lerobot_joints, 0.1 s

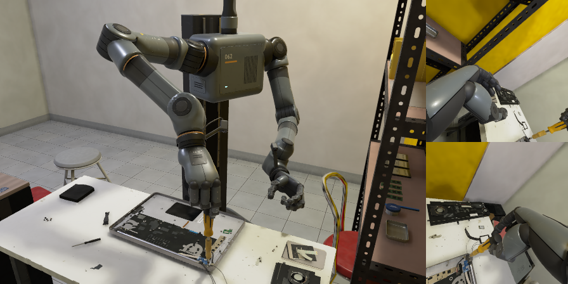R joints 74 101 -98 106 58 -36 65, 588 -507 177, 4 -2 -100, 93 -36 4, 6, tips 17 31 123, 25 62 124, 6 45 63, -14 43 56. L joints 23 4 -48 81 132 21 -19, 561 -226 82, 32 -95 -4, -94 -32 9, 40, tips 16 -18 123, 26 -75 124, 6 -75 124, -13 -40 67. Torso joints 607. Camera 1070 -865 582, -73 57 -38, 61 79 1
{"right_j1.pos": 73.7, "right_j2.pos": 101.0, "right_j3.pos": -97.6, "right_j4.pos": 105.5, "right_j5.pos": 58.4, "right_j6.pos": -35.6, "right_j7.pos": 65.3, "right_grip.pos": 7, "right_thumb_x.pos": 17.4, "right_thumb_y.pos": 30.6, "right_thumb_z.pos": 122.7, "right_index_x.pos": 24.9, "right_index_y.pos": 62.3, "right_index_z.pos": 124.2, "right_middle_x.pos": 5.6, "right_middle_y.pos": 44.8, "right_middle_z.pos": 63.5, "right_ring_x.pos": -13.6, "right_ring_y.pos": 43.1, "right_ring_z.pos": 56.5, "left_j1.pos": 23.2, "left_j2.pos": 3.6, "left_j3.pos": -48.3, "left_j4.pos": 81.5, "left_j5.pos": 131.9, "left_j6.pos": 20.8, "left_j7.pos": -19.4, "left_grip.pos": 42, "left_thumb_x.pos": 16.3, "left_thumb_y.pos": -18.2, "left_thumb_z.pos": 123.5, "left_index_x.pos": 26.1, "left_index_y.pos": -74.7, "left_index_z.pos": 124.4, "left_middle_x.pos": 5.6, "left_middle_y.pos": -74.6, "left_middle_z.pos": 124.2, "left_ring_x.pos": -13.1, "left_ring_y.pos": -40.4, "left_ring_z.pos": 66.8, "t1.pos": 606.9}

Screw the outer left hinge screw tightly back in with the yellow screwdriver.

{"right_j1.pos": 74.9, "right_j2.pos": 101.5, "right_j3.pos": -97.4, "right_j4.pos": 101.8, "right_j5.pos": 78.7, "right_j6.pos": -27.1, "right_j7.pos": 33.9, "right_grip.pos": 0, "right_thumb_x.pos": 21.2, "right_thumb_y.pos": 45.4, "right_thumb_z.pos": 118.3, "right_index_x.pos": 23.9, "right_index_y.pos": 47.6, "right_index_z.pos": 119.1, "right_middle_x.pos": 5.6, "right_middle_y.pos": 44.8, "right_middle_z.pos": 63.5, "right_ring_x.pos": -13.5, "right_ring_y.pos": 43.2, "right_ring_z.pos": 56.5, "left_j1.pos": 23.2, "left_j2.pos": 3.6, "left_j3.pos": -48.3, "left_j4.pos": 81.5, "left_j5.pos": 131.9, "left_j6.pos": 20.8, "left_j7.pos": -19.4, "left_grip.pos": 42, "left_thumb_x.pos": 16.4, "left_thumb_y.pos": -18.2, "left_thumb_z.pos": 123.5, "left_index_x.pos": 25.6, "left_index_y.pos": -74.6, "left_index_z.pos": 124.4, "left_middle_x.pos": 5.6, "left_middle_y.pos": -74.0, "left_middle_z.pos": 124.1, "left_ring_x.pos": -13.3, "left_ring_y.pos": -40.6, "left_ring_z.pos": 66.1, "t1.pos": 606.9}
